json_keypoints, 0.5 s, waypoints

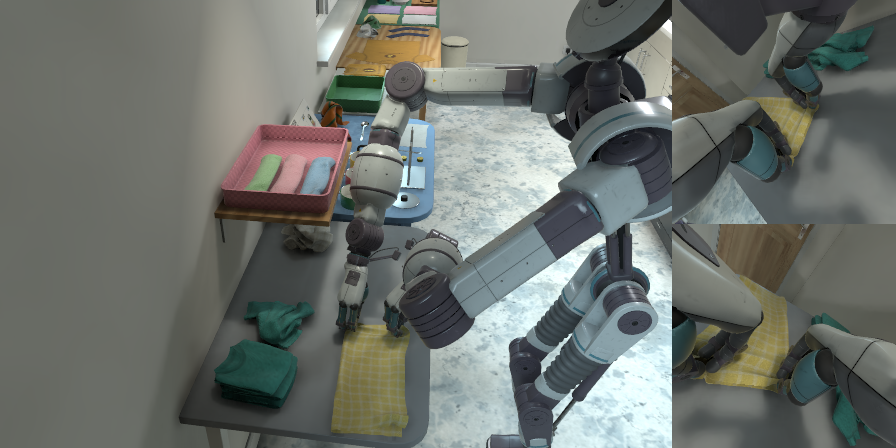R 602 104 761, 3 4 -100, 27 96 5, 0, tips 22 52 151, 30 70 153, 6 70 153. L 473 97 759, 2 3 -100, -61 -79 -3, 0, tips 23 -51 151, 30 -70 153, 6 -72 153. Base. Camera 456 1285 1892, 13 -82 -56, -99 -15 -1
{"right": {"points": [598.6, 99.8, 880.4, 599.5, 94.9, 760.1, 604.8, 114.1, 761.0], "thumb": [22.3, 52.3, 150.5], "index": [29.8, 69.6, 153.3], "middle": [5.9, 70.0, 152.5]}, "left": {"points": [470.5, 93.4, 879.2, 466.8, 88.7, 759.0, 479.0, 104.6, 759.6], "thumb": [22.8, -50.9, 150.9], "index": [29.8, -69.5, 153.1], "middle": [5.6, -72.0, 153.4]}, "base": [0.0, 0.0, 0.000]}

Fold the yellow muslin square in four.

{"right": {"points": [599.3, 100.3, 889.7, 600.3, 95.0, 769.4, 605.8, 114.8, 770.3], "thumb": [22.4, 58.3, 148.6], "index": [29.6, 64.2, 151.4], "middle": [5.9, 69.3, 152.2]}, "left": {"points": [469.8, 93.6, 887.5, 466.1, 89.1, 767.3, 478.4, 104.8, 768.0], "thumb": [22.9, -56.1, 149.1], "index": [29.8, -64.5, 151.1], "middle": [5.6, -68.4, 152.3]}, "base": [0.3, 0.1, 0.000]}
